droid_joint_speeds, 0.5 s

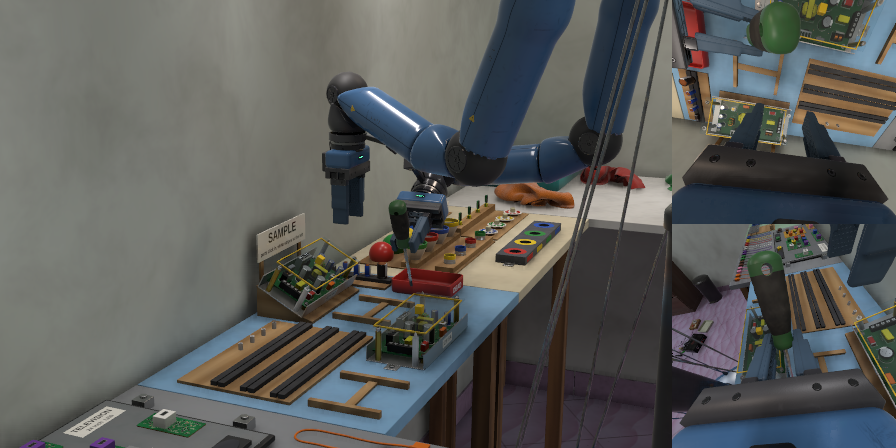R joints -3 2 80 62 -88 82, 420 -1 155, -8 88 -47, 100 9 0, 26. L joints -19 16 94 0 -110 25, 503 67 217, 0 0 -100, -9 100 0, 56. Torso joints 840. Base. Camera -392 1637 650, 49 -84 -24, -86 -50 -1

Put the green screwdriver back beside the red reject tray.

[0.01, -0.18, 0.43, -0.67, -0.11, 0.19, 1.00, 0.00, 0.00, 0.00, 0.00, 0.00, 0.00, 0.41, 0.000, 0.000, 0.000, 0.000]
